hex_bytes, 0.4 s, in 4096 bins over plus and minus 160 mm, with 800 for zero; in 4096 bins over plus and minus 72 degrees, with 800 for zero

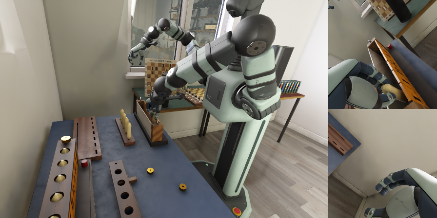R -149 172 1012, 1 100 0, -97 1 -24, 33, tips 13 16 105, 20 62 106, 6 62 105, -8 33 56. L -7 336 659, 6 100 7, 46 3 -89, 12, tips 12 -27 104, 18 -53 106, 3 -50 104, -8 -34 56. Base. Camera 463, 4 41 91, 99 -10 0

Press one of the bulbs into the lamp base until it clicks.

8017FC7FD80080080096C8008008008008008008008008008008008008057FA81C800800800FFF800800800800800800800800800800800800800800800
